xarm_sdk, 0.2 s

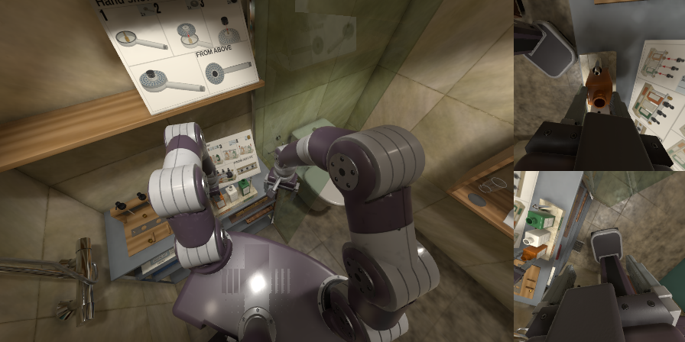R 346 55 354, 0 0 -100, 0 -100 0, 94. L 327 364 158, 0 1 -100, 79 61 1, 44. Base. Camera 10 27 958, 54 20 -82, 35 -94 0
right.set_servo_cartesian([346.1, 55.3, 353.5, 179.9, 0.1, 0.0])
right.set_gripper_position(850)
left.set_servo_cartesian([327.0, 364.3, 158.0, 179.7, -0.3, 127.5])
left.set_gripper_position(395)
base.move(0.0, 0.0, 0.0)

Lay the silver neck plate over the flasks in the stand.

right.set_servo_cartesian([345.9, 55.2, 353.6, 179.9, 0.1, 0.0])
left.set_servo_cartesian([327.2, 365.0, 166.9, 179.7, -0.3, 127.5])
